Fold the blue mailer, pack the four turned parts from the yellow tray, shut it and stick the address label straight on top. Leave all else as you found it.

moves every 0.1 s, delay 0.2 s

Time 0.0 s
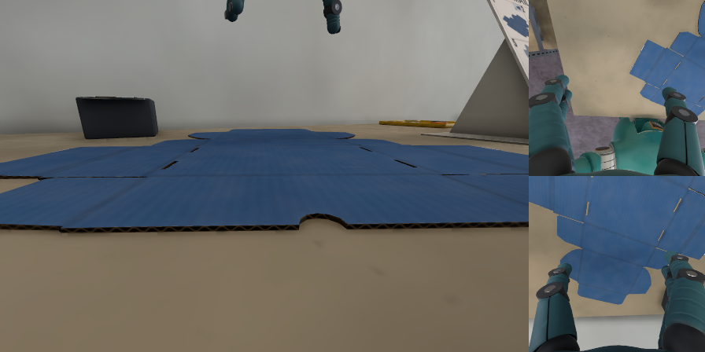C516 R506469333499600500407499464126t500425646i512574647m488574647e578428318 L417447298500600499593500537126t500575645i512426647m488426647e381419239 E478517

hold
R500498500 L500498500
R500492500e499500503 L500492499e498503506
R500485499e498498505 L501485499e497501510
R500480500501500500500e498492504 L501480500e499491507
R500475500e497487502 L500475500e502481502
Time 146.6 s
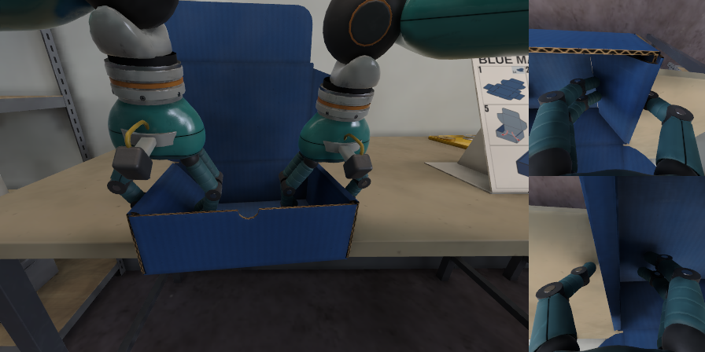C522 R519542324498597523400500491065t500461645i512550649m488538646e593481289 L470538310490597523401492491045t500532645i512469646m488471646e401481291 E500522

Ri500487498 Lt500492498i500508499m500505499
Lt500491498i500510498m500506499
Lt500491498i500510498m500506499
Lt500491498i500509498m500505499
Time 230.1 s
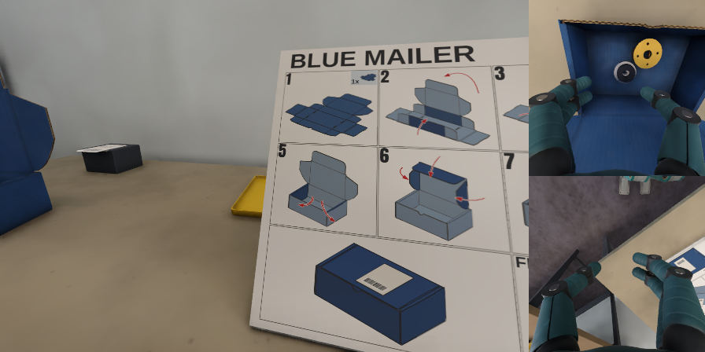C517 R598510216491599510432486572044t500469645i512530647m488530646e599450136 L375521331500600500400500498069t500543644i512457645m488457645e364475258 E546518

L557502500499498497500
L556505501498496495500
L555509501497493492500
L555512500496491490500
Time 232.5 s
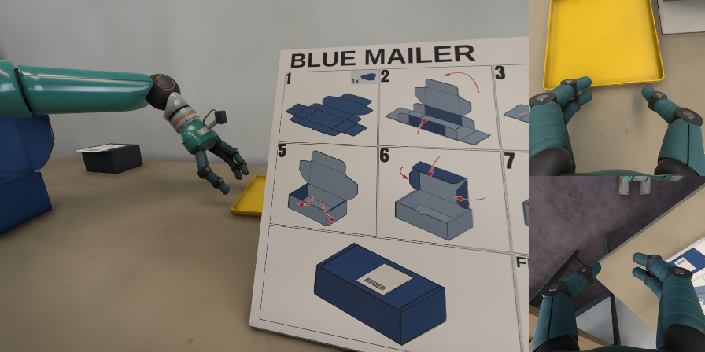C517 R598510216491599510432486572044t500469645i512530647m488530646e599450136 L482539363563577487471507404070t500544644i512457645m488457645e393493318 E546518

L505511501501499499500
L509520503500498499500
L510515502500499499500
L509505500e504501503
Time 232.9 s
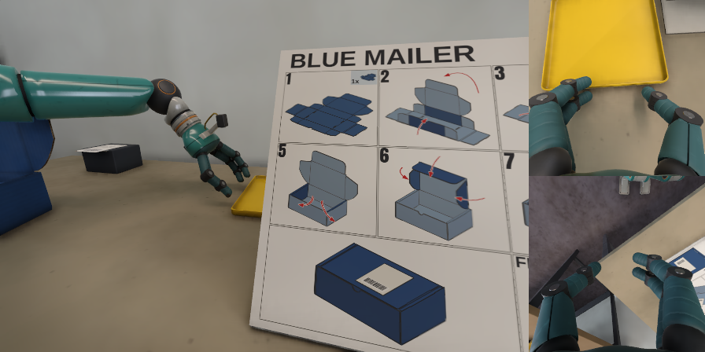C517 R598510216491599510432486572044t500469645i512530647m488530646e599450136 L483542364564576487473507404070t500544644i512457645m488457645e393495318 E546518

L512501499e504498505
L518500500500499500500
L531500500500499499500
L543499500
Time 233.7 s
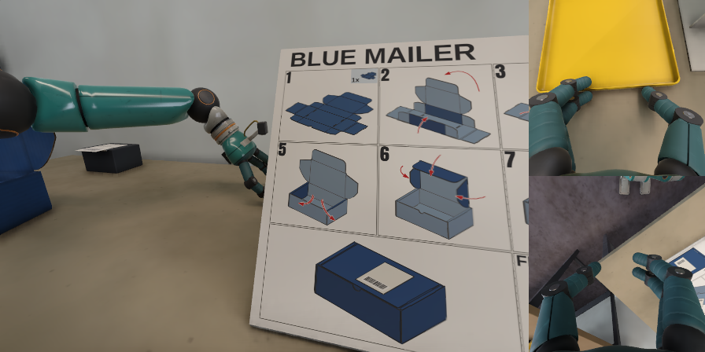C517 R598509216491599510432487572044t500469645i512530647m488530646e599450136 L507544363565575488475507404070t500544644i512457645m488457645e406499326 E546518

L550500500
L549500500500499499500
L549500499500499498500
L550500499
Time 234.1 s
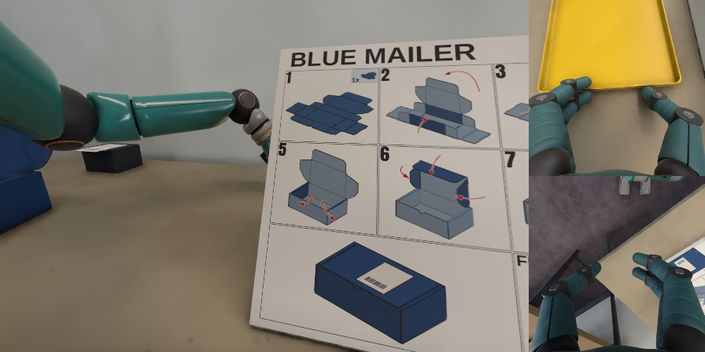C517 R598509216491599510432487572044t500469645i512530647m488530646e599450136 L529544363567574488475507403070t500544644i512457645m488457645e423505332 E546518

L551500499501499499500
L551500500501499498500
L549501500
L548500499500499499500
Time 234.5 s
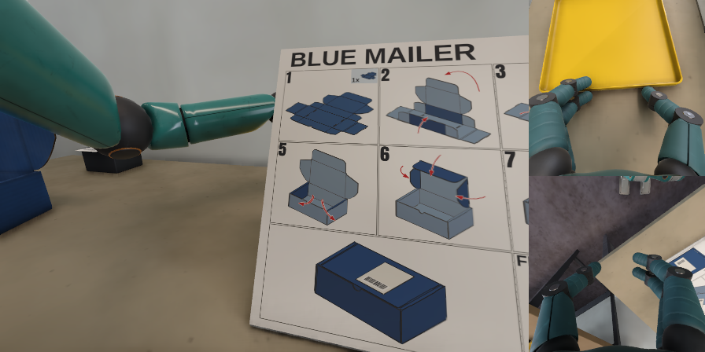C517 R598509216491599510432487572044t500469645i512530647m488530646e599450136 L551544362568572489476507403070t500544644i512457645m488457645e442509335 E546518

L541500499500499499500
L532500500
L520500500
L513499500
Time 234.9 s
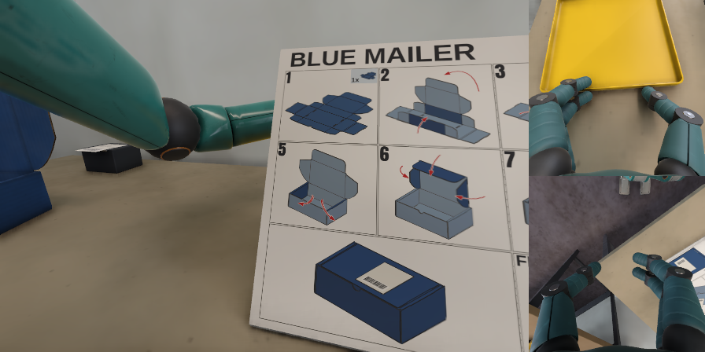C517 R598509216491599510432487572044t500469645i512530647m488530646e599450136 L570545361569571489477507403070t500544644i512457645m488457645e461509334 E546518

L506500500
hold
hold
hold
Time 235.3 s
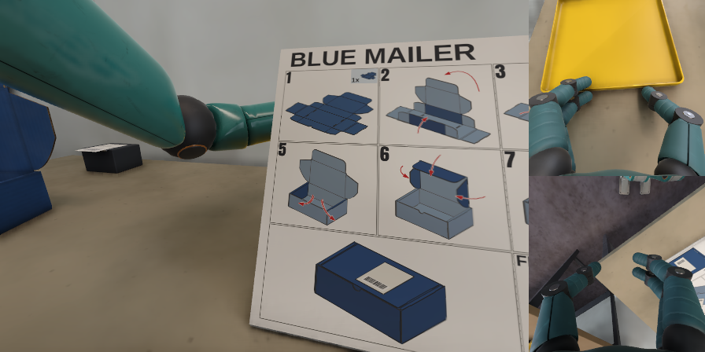C517 R598509216491599510432486572044t500469645i512530647m488530646e599450136 L575544361569571489477508403070t500544644i512457645m488457645e468508333 E546518

hold
L500500501
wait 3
L487493503t500495493i500505493m500505493
L472485505500501500500t500493500i500505500m500505500
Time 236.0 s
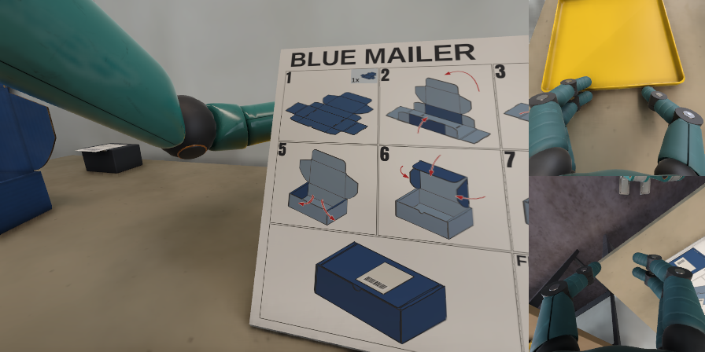C517 R598509216491599510432486572044t500469645i512530647m488530646e599450136 L575545361569571489477508403070t500544644i512457645m488457645e468508333 E546518

L457481506502507502500t500499498i500502496m500502496
L448481504504515504500t500497499i500501500m500502500
L443482502505522507500t500489497i500508498m500509498
L442485499505526509500t500499497i500499499m500500499
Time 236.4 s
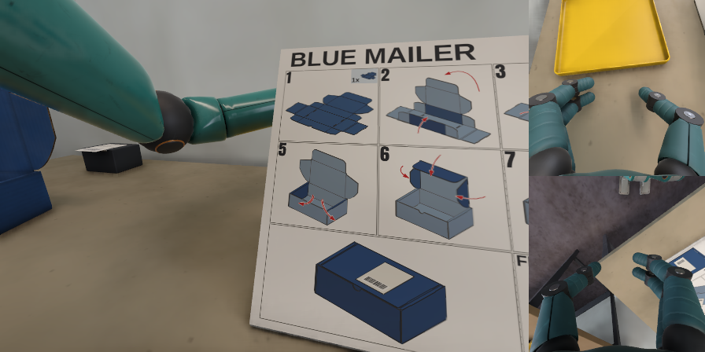C517 R598509216491599510432486572044t500469645i512530647m488530646e599450136 L561538363567573486470510405061t500540642i512462642m488462642e459507336 E546518

L442486499506528509500t500495500i500504499m500504499
L441486499506528509500t500507500i500496498m500496498
L441485498506528509500t500501500i500500499m500500499e478474505
L442485497507529509500t500493498i500505499m500505499
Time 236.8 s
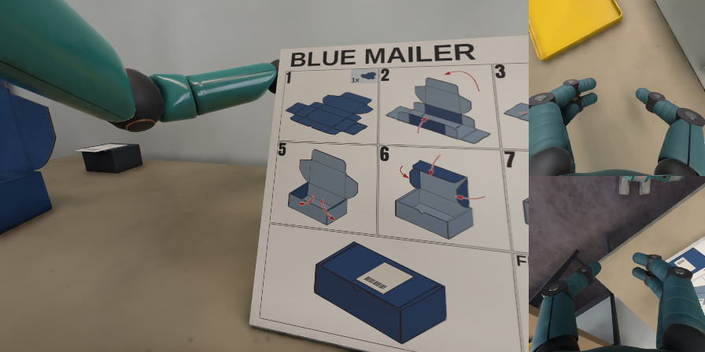C517 R598509216491599510432486572044t500469645i512530647m488530646e599450136 L536532363550582472436513424052t500534640i512465640m488466640e446498340 E546518

L445486494508530508500t500501500i500499500m500499500
L449487490508530507500t500505498i500497499m500496499
L454487486508530505500t500507499m500495499
L459488481509531504500
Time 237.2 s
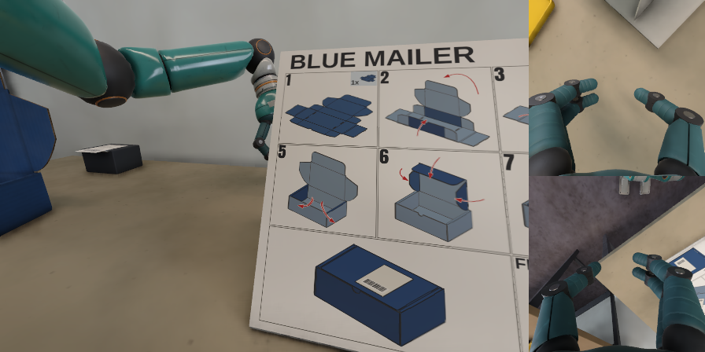C517 R598510216491599510432486572044t500469645i512530647m488530646e599450136 L511527362527590466410512459051t500534639i512466639m488466639e435489341 E546518

L463488478510531503500e471473494
L467489476509531502500e470465492
L470490473509531500500
L473490473509530499500
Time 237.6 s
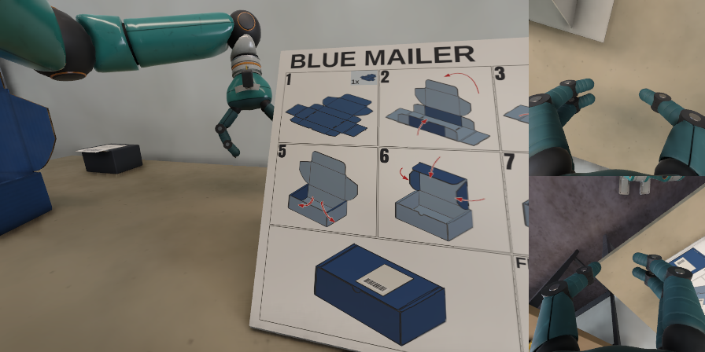C517 R598510216491599510432486572044t500469645i512530647m488530646e599450136 L493521354509596473401511505060t500539638i512462639m488462639e422479339 E546518

Re500500500 L477490474508527499500e475471485
Re500499500 L481492475507524499500e480485486
Re500499501 L482493476506524499500e480503488
L480493475507525499500e480520489
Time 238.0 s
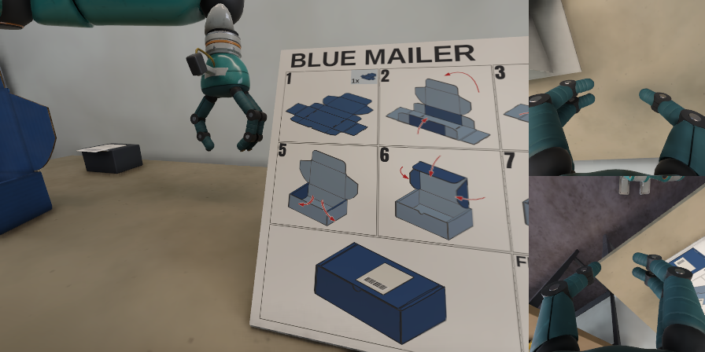C517 R598510216491599510432486572044t500469645i512530647m488530646e599450136 L482517343501599484412509547060t500539638i512462639m488462639e410464333 E546518

L479493475507525499500
L482493479507522499500e484519489
L487495484505516499500e486509490
L493497492502508500500
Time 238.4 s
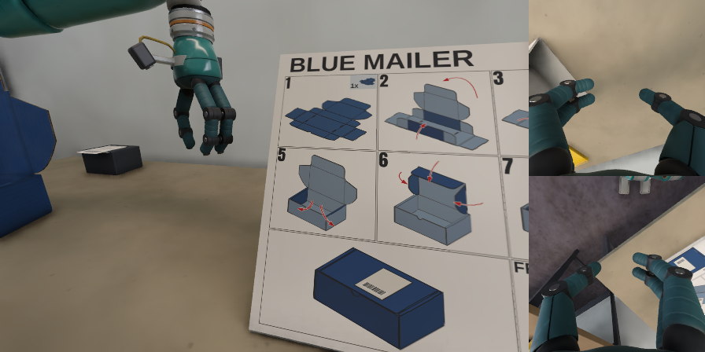C517 R598511216491599510432486572044t500469645i512530647m488530646e599450135 L472515332501600496435504576060t500539638i512462639m488462639e401471328 E546518

L498499498
hold
L500500500500500500500
hold
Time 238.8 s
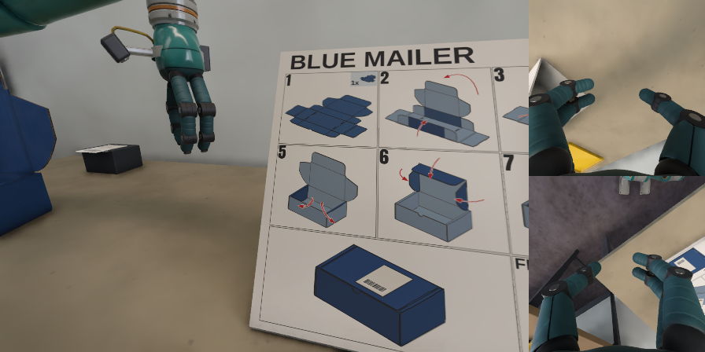C517 R598510216491599510432486572044t500469645i512530647m488530646e599450136 L470514330501600499444501583060t500539638i512462639m488462639e397473325 E546518

L500500500
hold
B499502502
B497505506
B496508510
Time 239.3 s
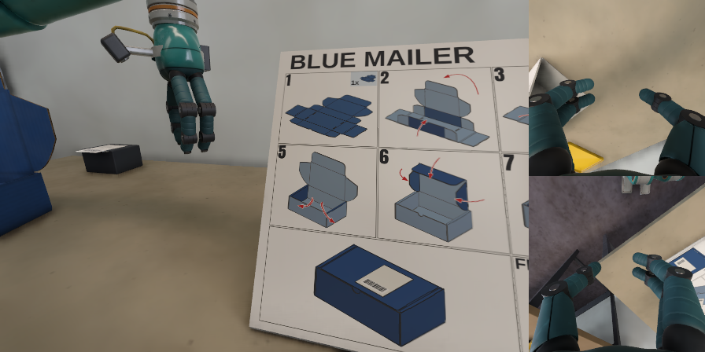C517 R598510216491599510432486572044t500469645i512530647m488530646e599450136 L470514330501600499444501583060t500539638i512462639m488462639e397473325 E546518

B494511513
B492514517
B490517521
B489520524
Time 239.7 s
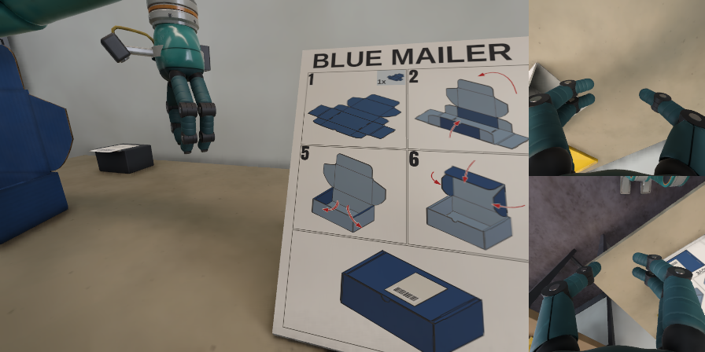C517 R598510216491599510432486572044t500469645i512530647m488530646e600450135 L470514330501600499444501583060t500539638i512462639m488462639e399473326 E546518

B487523527
B485526530
B484528533
B483530536
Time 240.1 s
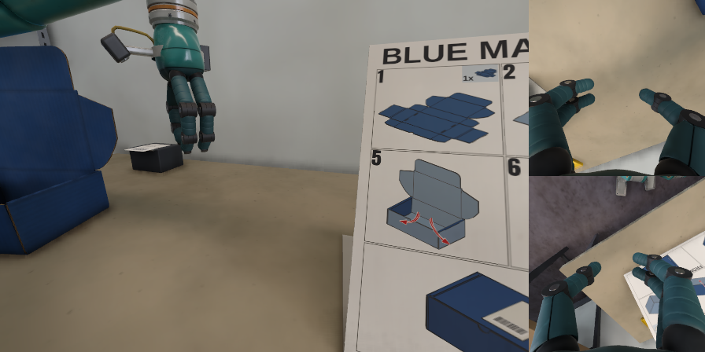C517 R598510216491599510432486572044t500469645i512530647m488530646e600450134 L470514330501600499444501583060t500539638i512462639m488462639e400473326 E546518

B482531538
B481533540
B480534542
B479536544
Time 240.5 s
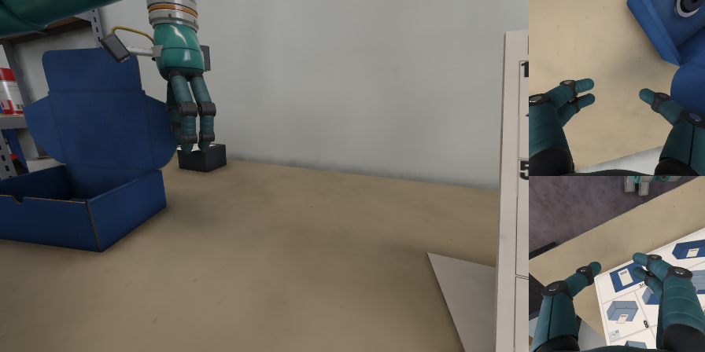C517 R598510216491599510432486572044t500469645i512530647m488530646e600450133 L470514330501600499444501583060t500539638i512462639m488462639e401473326 E546518

B478537544
B477538545
B477538546
B477538547
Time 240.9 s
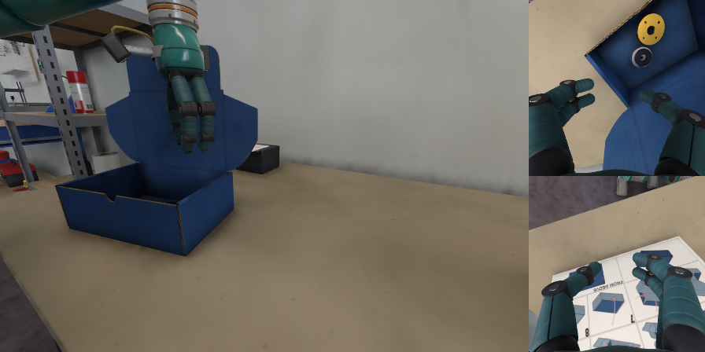C517 R598510216491599510432486572044t500469645i512530647m488530646e600450133 L470514330501600499444501583060t500539638i512462639m488462639e401473326 E546518

B477538547
B478538546
B478537545
B478537544
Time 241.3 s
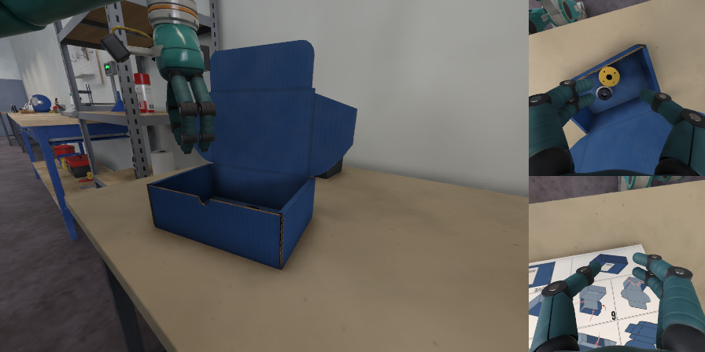C517 R598510216491599510432486572044t500469645i512530647m488530646e600450133 L470514330501600499444501583060t500539638i512462639m488462639e401473326 E546518

B479536544
B480534542
B481533540
B482532538
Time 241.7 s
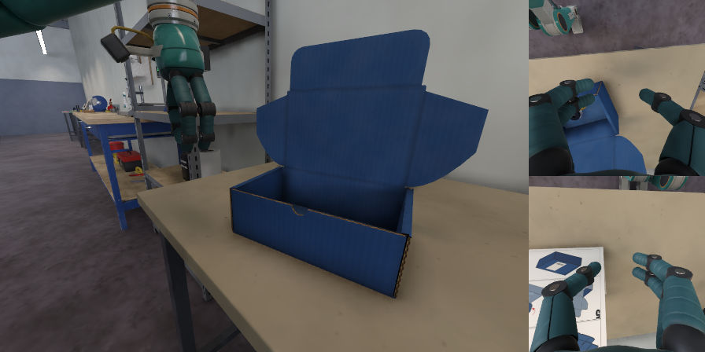C517 R598510216491599510432487572044t500469645i512530647m488530646e600450133 L470514330501600499444501583060t500539638i512462639m488462639e401473326 E546518

B483529536
B484527533
B486525530
B487522527
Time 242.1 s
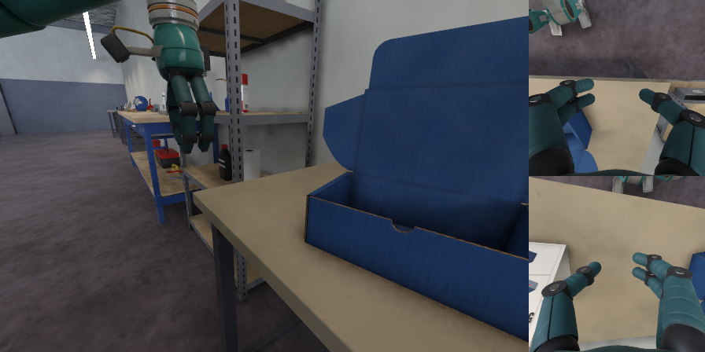C518 R598510216491599510432487572044t500469645i512530647m488530646e600450133 L470514330501600499444501583060t500539638i512462639m488462639e400473326 E546518

B489519523
B491517520
B492514516
B494511513
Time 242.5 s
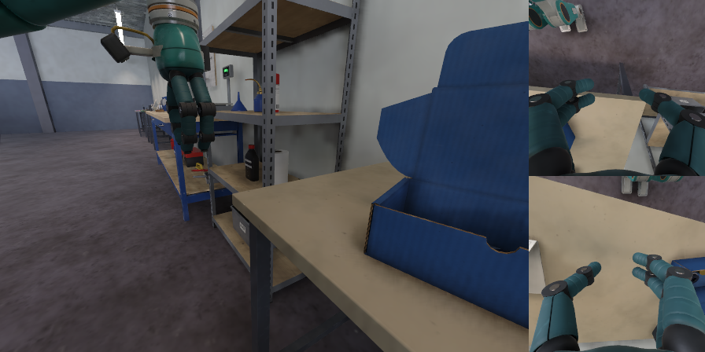C517 R598510216491599510432487572044t500469645i512530647m488530646e600450134 L470514330501600499444501583060t500539638i512462639m488462639e399473325 E546518

B496508509
B498505506
hold
hold
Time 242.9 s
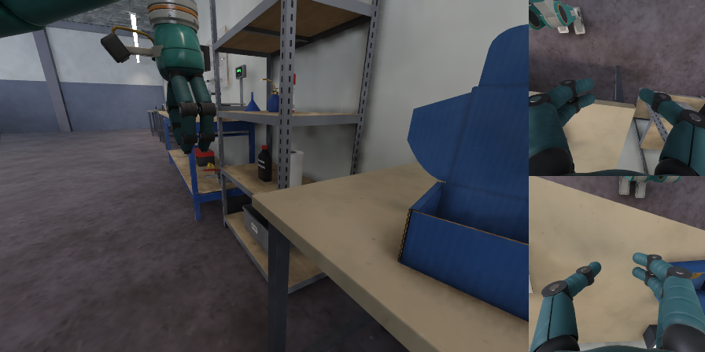C517 R598510216491599510432487572044t500469645i512530647m488530646e600450135 L470514330501600499444501583060t500539638i512462639m488462639e398473325 E546518

hold
hold
hold
E496501
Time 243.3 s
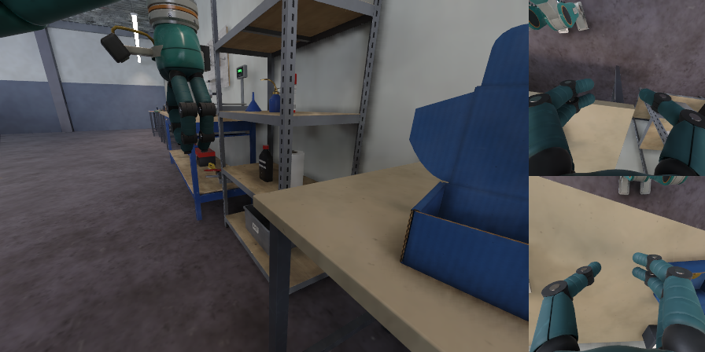C517 R598510216491599510432486572044t500469645i512530647m488530646e599450136 L470514330501600499444501583060t500539638i512462639m488462639e397473325 E546518

E477502
E446505
E412508
E387510
E375511
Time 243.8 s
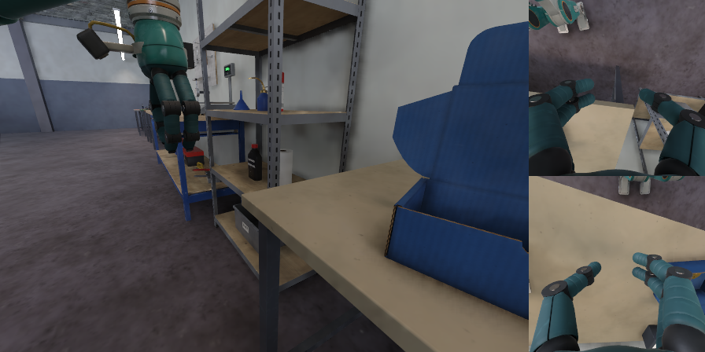C518 R598510225490599509426486566044t500469645i512530647m488530646e607450145 L461513327501600499437501578060t500539638i512462639m488462639e389473317 E541518

E381510
E404508
E439505
hold
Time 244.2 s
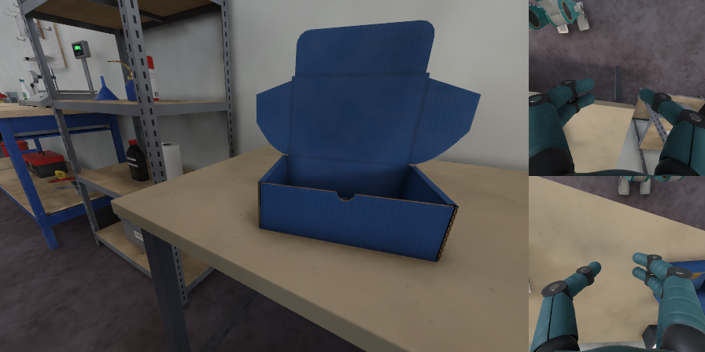C520 R586509274487599503403486522044t500469645i512530647m488530646e632448208 L416512297501600500407501538060t500539638i512462639m488462639e358472253 E512521

hold
hold
hold
hold
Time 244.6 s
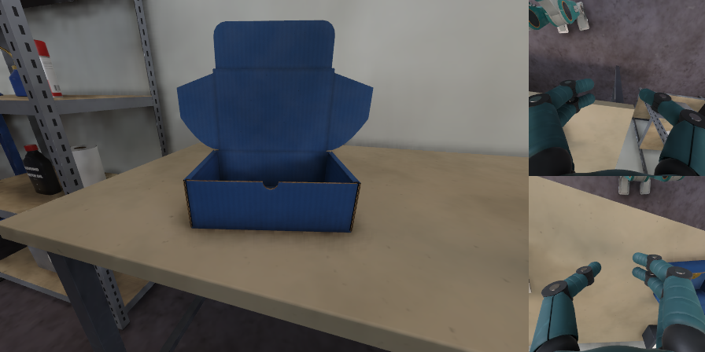C521 R574508292486599500401486501044t500469645i512530647m488530646e632448236 L403512279501600500402501518060t500539638i512462639m488462639e355471224 E500522

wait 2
Lt500504503i500496503m500496503
Lt500515507i500485507m500485507
Lt500524508i500476508m500476508
Lt500529505i500472505m500472505
Lt500520501i500483502m500483502
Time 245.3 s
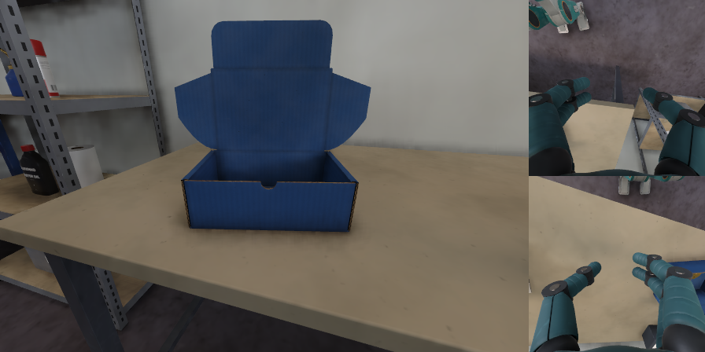C521 R574508292486599500401486501044t500469645i512530647m488530646e632448237 L403512279501600500402501517081t500549643i512452644m488452644e355471224 E500522

Li500489499m500489499
Lt500503499
hold
Li500499500m500499500
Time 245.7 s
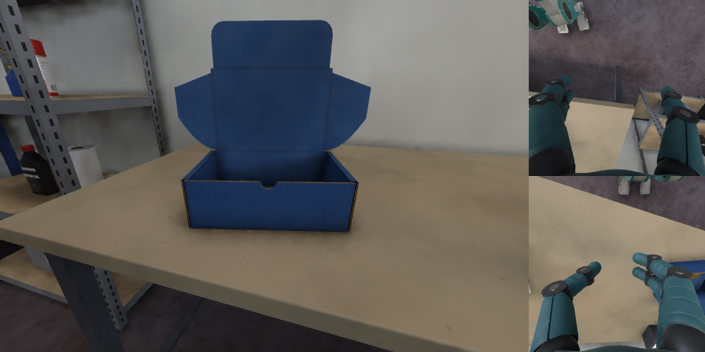C521 R574508292486599500401486501044t500469645i512530647m488530646e632448237 L403512279501600500402501517126t500574646i512428647m488428647e355471224 E500522

Lt500501500e500505501
Le501513504
Le501518505
R497499504500498500500t500501500i500499500m500499500 L505501505500502500500t500493500i500507500m500507500
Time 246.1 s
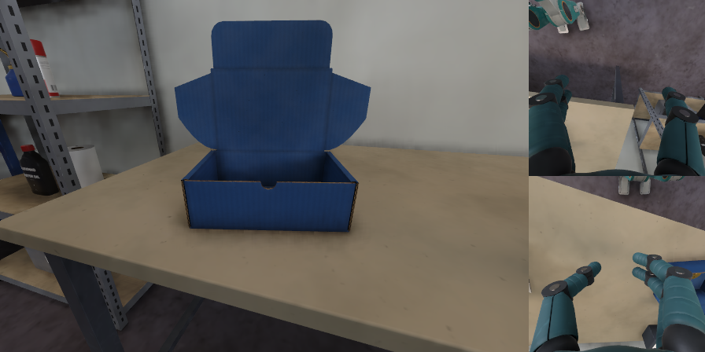C521 R574508292486599500401486501044t500469645i512530647m488530646e632448237 L403512278501600500402501517126t500575645i512426646m488426646e355472224 E500522

R491495512501491499500t500509498i500493499m500493499 L517502516500506500500t500488500i500512500m500512500e502480521
R487492518501487498500t500502500i500498500m500499500 L525502525500510500500t500489500i500511500m500511500
R487493518501488499500t500511497i500491498m500491498 L523503524500509500500t500491500i500511500m500511500e506469531
R489494515501489499500t500498501i500501500m500501500 L519502520500507500500t500493500i500511500m500511500
